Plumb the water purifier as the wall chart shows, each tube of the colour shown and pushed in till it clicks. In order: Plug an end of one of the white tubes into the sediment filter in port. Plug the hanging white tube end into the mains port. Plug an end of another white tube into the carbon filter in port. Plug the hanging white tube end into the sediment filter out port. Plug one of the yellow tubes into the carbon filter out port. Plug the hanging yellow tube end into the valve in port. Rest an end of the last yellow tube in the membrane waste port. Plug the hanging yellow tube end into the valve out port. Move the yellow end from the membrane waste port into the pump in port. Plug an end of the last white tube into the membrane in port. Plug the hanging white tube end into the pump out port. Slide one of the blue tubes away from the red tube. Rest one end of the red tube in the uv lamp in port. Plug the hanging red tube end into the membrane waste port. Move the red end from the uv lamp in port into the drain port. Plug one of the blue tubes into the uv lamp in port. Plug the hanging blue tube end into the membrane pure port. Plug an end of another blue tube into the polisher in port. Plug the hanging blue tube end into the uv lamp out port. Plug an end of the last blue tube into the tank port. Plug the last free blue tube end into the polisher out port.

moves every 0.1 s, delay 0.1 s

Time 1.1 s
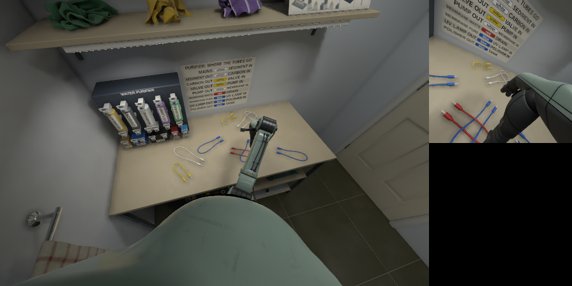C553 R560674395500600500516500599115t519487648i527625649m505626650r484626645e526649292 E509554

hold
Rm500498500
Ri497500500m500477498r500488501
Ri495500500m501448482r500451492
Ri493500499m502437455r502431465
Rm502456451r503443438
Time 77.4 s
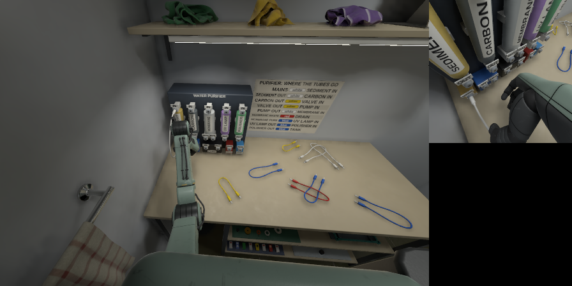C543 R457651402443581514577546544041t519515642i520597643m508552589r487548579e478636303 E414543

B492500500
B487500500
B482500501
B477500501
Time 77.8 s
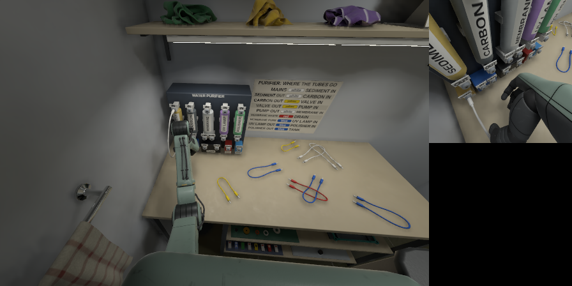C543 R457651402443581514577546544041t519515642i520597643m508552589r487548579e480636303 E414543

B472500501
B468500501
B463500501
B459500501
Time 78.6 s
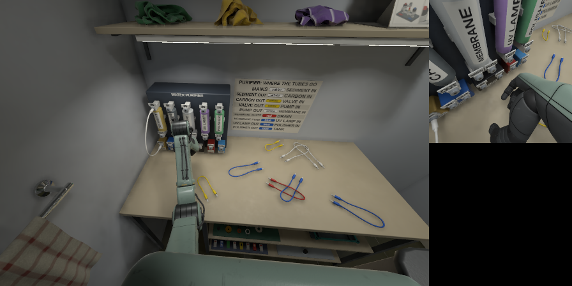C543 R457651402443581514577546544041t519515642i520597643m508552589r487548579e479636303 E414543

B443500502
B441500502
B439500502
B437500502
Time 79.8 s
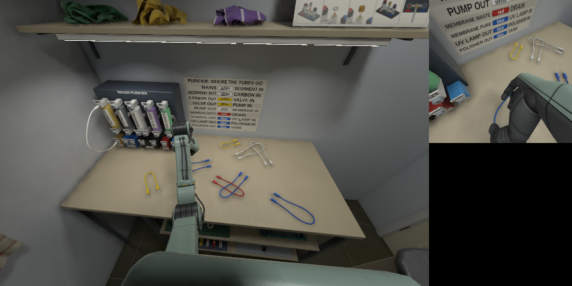C543 R457651402443581514577546544041t519515642i520597643m508552589r487548579e482636303 E414543

B441500503
B443500502
B447500502
B450500502
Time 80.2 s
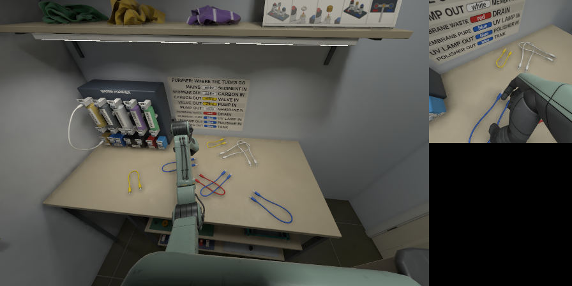C543 R457651402443581514577546544041t519515642i520597643m508552589r487548579e481636303 E414543

B453500502
B457500501
B461500501
B465500501
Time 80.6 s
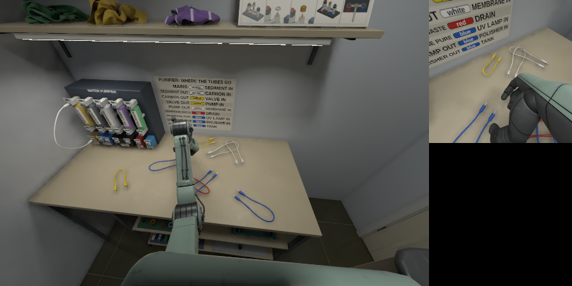C543 R457651402443581514577546545041t519515642i520597643m508552589r487548579e478636303 E414543

B470500501
B475500501
B479500501
B484500501
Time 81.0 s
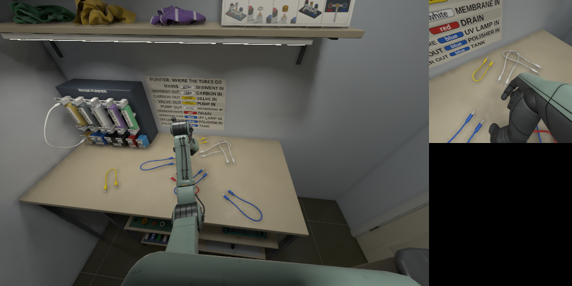C543 R457651402443581514577546545041t519515642i520597643m508552589r487548579e478636303 E414543

B489500500
hold
R499500500 B500500497
B504500489
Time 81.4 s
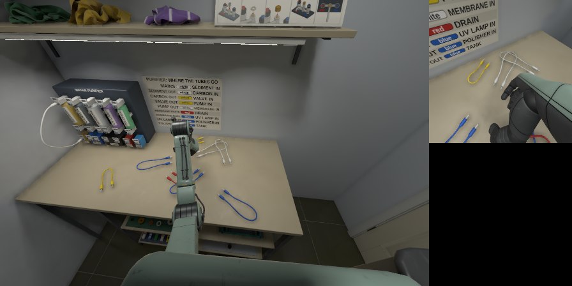C543 R456651402443581514577546545041t519515642i520597643m508552589r487548579e478636303 E414543

B507500477
R501500500 B511499466
R502500501 B514499457
B516499450
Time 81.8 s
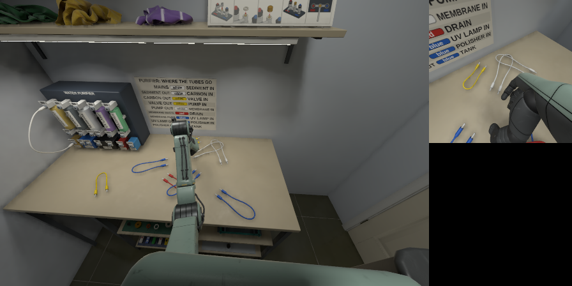C543 R457651402443581514577546544041t519515642i520597643m508552589r487548579e479636304 E414543

B518499445
B520499441
B520499440
R500500500 B520499440
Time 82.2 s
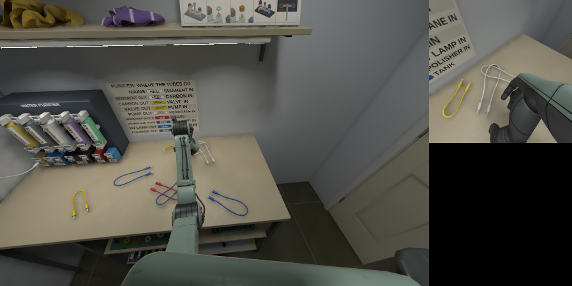C543 R457651402443581514577546544041t519515642i520597643m508552589r487548579e479636304 E414543

B519499443
B517499448
B515499456
B512499464
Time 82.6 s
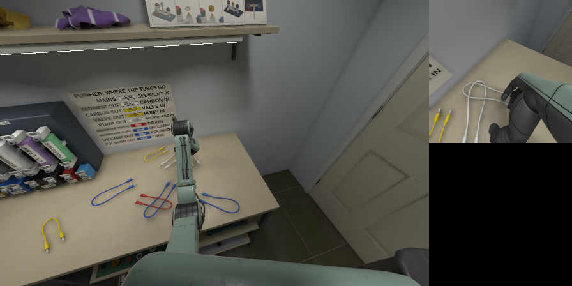C543 R457651402443581514577546544041t519515642i520597643m508552589r487548579e479636304 E414543

R499500499 B508499475
B505499486
R499499499
hold
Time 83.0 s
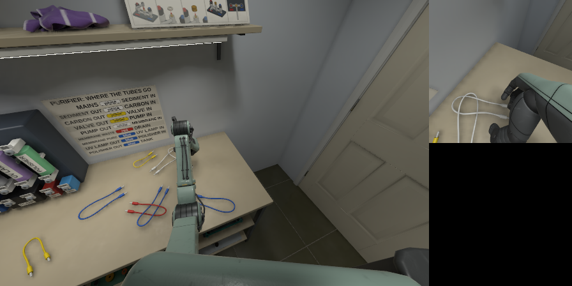C543 R457651402443581514577546544041t519515642i520597643m508552589r487548579e479636303 E414543

hold
hold
B500500500
E514500
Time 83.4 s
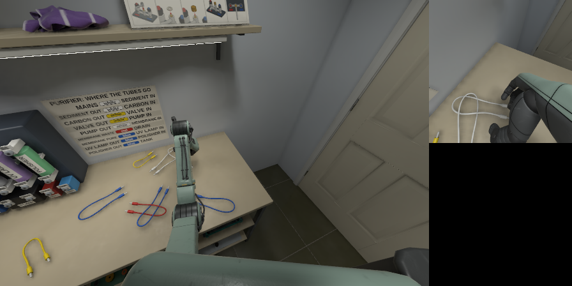C543 R457651402443581514577546544041t519515642i520597643m508552589r487548579e478636303 E414543

E541500
E574500
E599500
E608500
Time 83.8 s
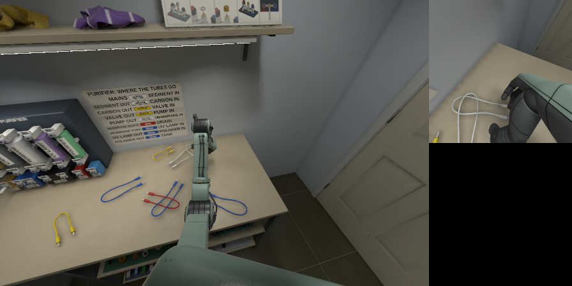C543 R491651408447581525584546528041t519515642i520597643m508552589r487548579e493636307 E426543

E596500
E566500
hold
hold
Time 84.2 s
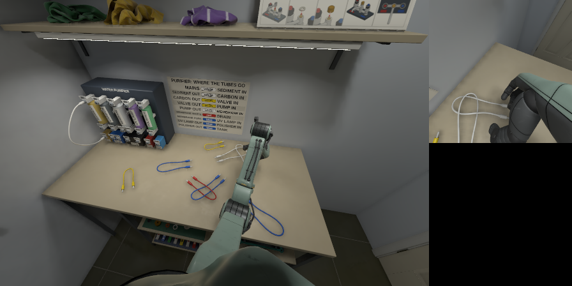C543 R559651399460581543588546495041t519515642i520597643m508552589r487548579e523636304 E448543

hold
hold
hold
hold
R501502499497498498500
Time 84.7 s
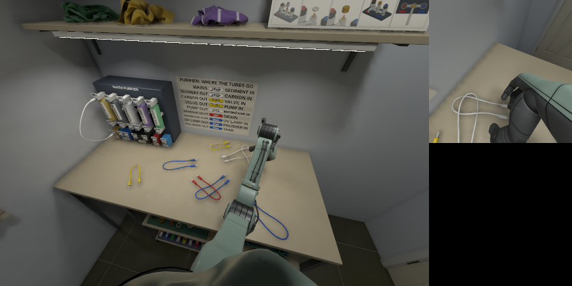C543 R564651397461581544588546492041t519515642i520597643m508552589r487548579e525636304 E449543

R504506498494496495500
R507511498490493491500
R509515497486490488500
R511517496483488486500
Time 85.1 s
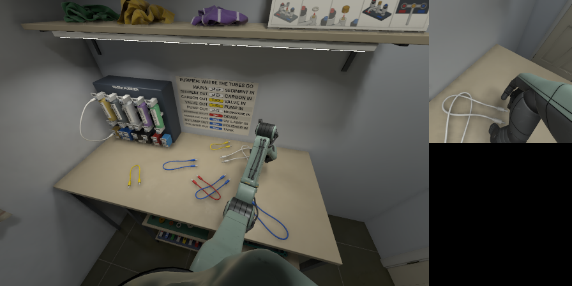C543 R566655395467589531593537495041t519515642i520597643m508552589r487548579e524634306 E449543

R512520496481487485500
R512520496481487484500
R511520495481487484500
R510519495482487485500
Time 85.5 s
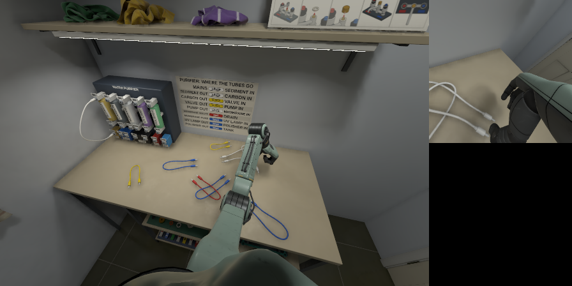C543 R572664392485599498599515507041t519515642i520597643m508552589r487548579e522631310 E449543

R509517495484488487500
R507513496489491490500
R504508498493495493500
R501504499
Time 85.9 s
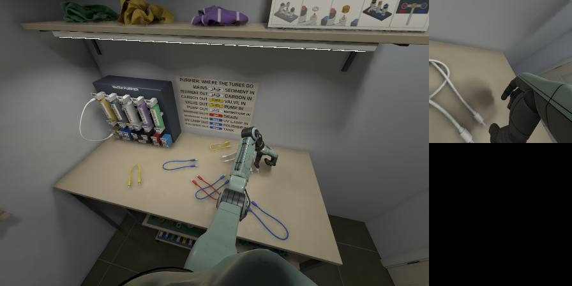C543 R577671389503597476598502521041t519515642i520597643m508552589r487548579e518630312 E449543

R500501500499499499500
hold
hold
hold
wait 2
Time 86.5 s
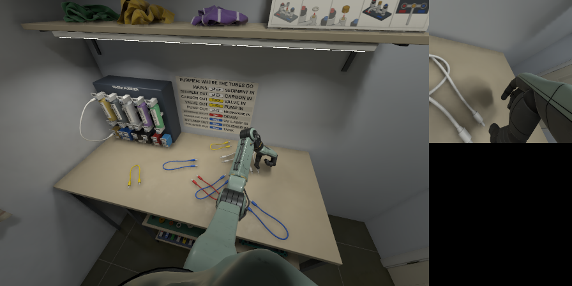C543 R577671389506596474598500522041t519515642i520597643m508552589r487548579e518630313 E449543

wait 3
R499504502501503500500
R498509504501506500500
R497514507500510500500
R496517509500512500500
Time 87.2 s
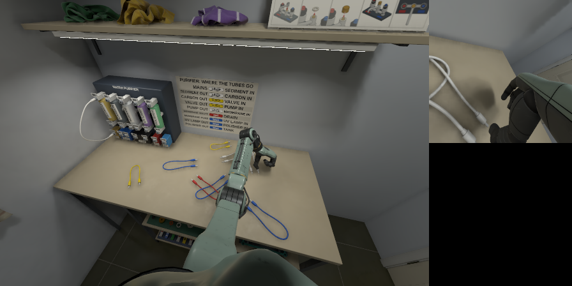C543 R576674390504597475599500515041t519515642i520597643m508552589r487548579e518628314 E449543

R496516507500509500500
R498515503500504500500
R499511501
R500506500
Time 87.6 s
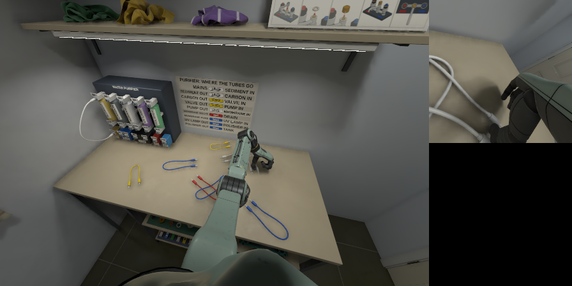C543 R575682392501596474600500504041t519515642i520597643m508552589r487548579e518620320 E449543

R500503500
hold
Rt501500500
R500501500500501500500
hold
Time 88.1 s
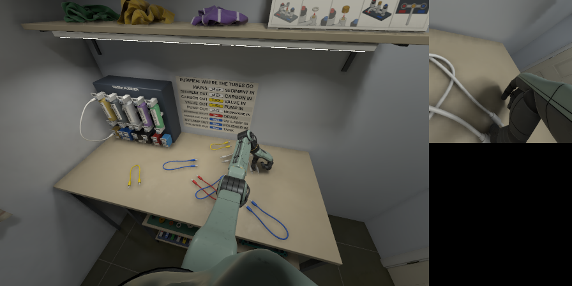C543 R575682393501597474600500504041t519515642i520598643m508552589r487548579e518620320 E449543

R500501500500500500500
Rt501502497i500498497
R500502499500498500500t502505492i501495492
R500503498500496500500t501505492i501495492
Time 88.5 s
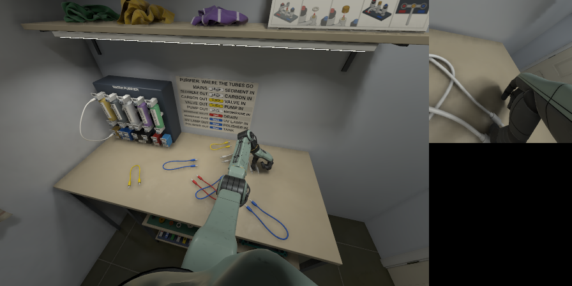C543 R575683393501597474600500504040t519515641i520597642m508552589r487548579e518619320 E449543

R500503497500495500500t502504492i502496492
R501503497500495500500t501504494i501496495
R501503498500496500500t501504496i501496497
R500503498500496500500t501504498i501496499
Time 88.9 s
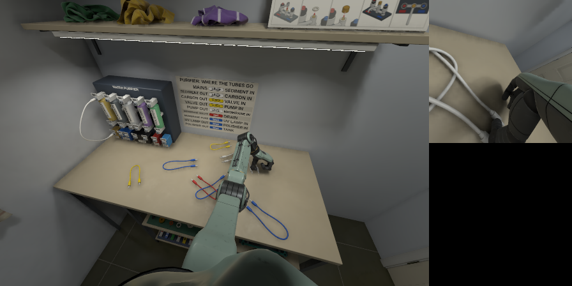C543 R576684392503597474599500512029t521522630i522589631m508552589r487548579e518625317 E449543

R500502498500496500500i501496499
Ri500495500
R500502499t500502500i500495500
Rt500505500i500495500
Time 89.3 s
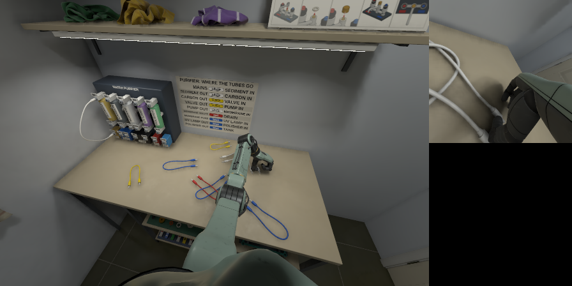C543 R576685391504597474599500516024t522525629i523584630m508552589r487548579e517627315 E449543

Rt500505500i501495500
Rt500504500i500495500
R500502499t500503500i500495500
R500503500t500503500i500495500
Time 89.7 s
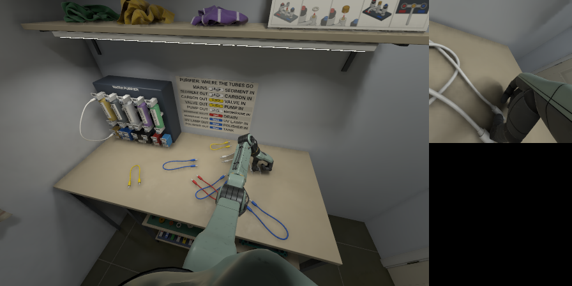C543 R576685391503597474599501516016t522530629i523578630m508552589r487548579e517627315 E449543

R500503500t500499500i500495500
R499503500i500495501
Ri500496501
R499503500i500496501
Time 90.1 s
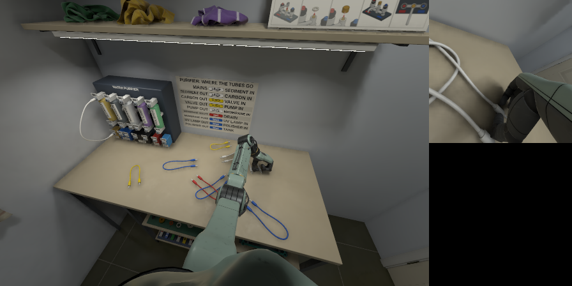C543 R576686391504597474599500515012t522531629i524572630m508552589r487548579e517627315 E449543

Rt500499500i500495500
hold
Ri500496501
Ri500496501
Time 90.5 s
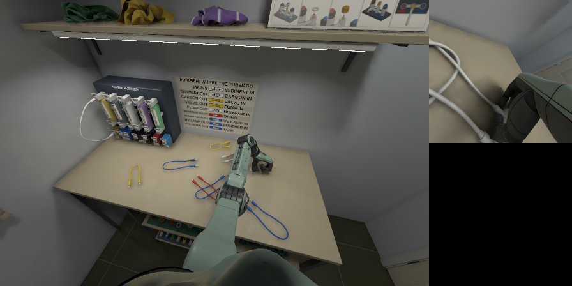C543 R576686391504597475599500515010t522530629i525566630m508552589r487548579e517627315 E449543

Rt501505499i501497499m500500499r500500499
Rt501511497i501493496m500500496r500500497
Rt501515495i502490494r500500496
Rm500500496r500500496
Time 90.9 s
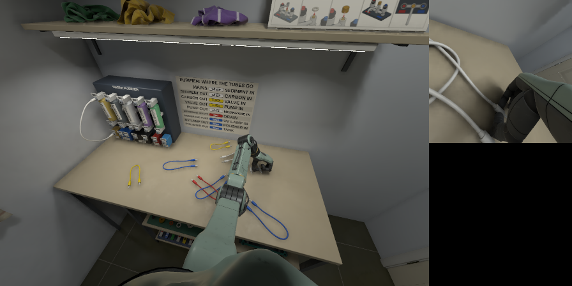C543 R576686391504597475599500515004t523534628i525563629m508552588r487548578e517627315 E449543

Rt500511496i502488494m500500496r500500497
R500501498m500500496r500500497
R500499494i502487493m500500496r500501497
R500495487m500500496r500501497
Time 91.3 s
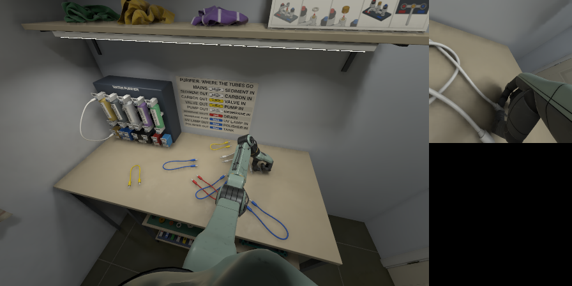C543 R576686391504597475599500516001t522538628i527564631m508552582r487548573e517627315 E449543

R501489478t502509495i501487491m500500496r500501497
R501486471t502508496i503487491m500501497r500501497
R501486465t502509495i503486490m500501498
R502487463m500502498r500501498
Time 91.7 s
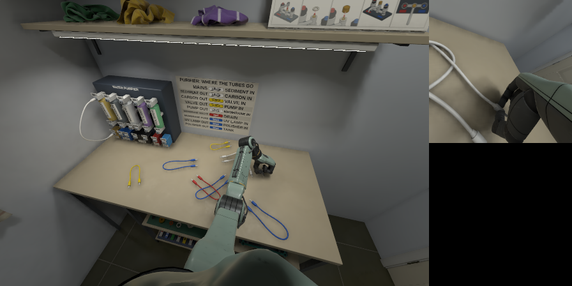C543 R576682382504597475599500516001t522538628i525564631m508553577r487550569e516636307 E449543

R502488463i503486491r500502499
R502489469
R501492478
R501496488
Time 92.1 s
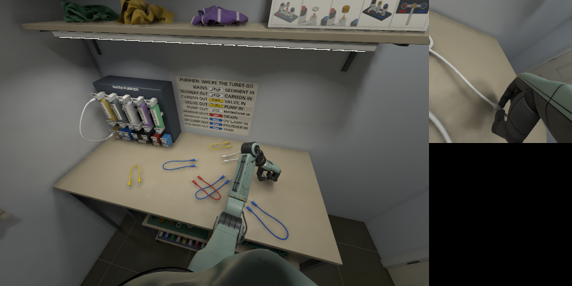C543 R576676367504597475599500516002t522538628i525564631m508554575r486552568e515646296 E449543

R500499495t502507497i503488492
R500500499t501503498i502491494r500500499
Rt501501499i502492495
Rt500501499
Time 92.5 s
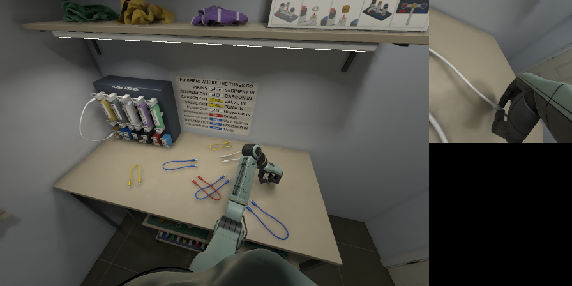C543 R577675363504597474599500516002t523538629i525564631m508554575r486552567e515647294 E449543

hold
hold
hold
hold
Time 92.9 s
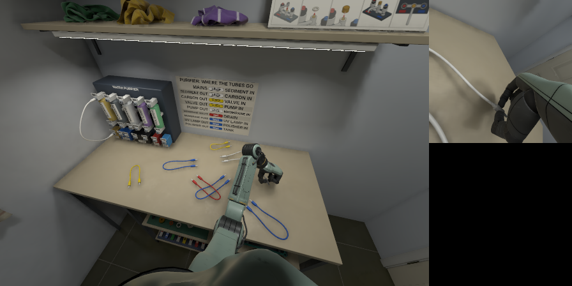C543 R577675363504597474599500516003t523537629i526563631m508554575r487552567e515647294 E449543

R500494500
R499486501500499500500
R496474503500497499500
R491463505500494498500
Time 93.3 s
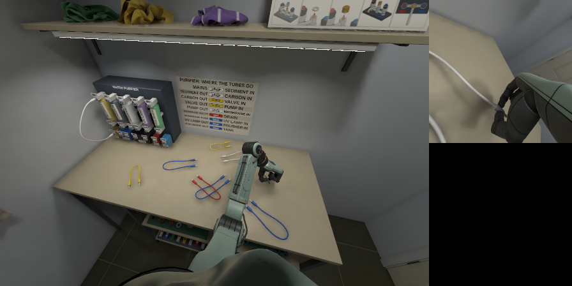C543 R576671364504597474599500517003t523537629i526563631m508554575r487552567e515646295 E449543

R486453508501490497500
R481448510501488496500t500503498i501492494r500500501
R478446511501486495500t500505498i501491494
R478447511500485495500t501506497i502489493
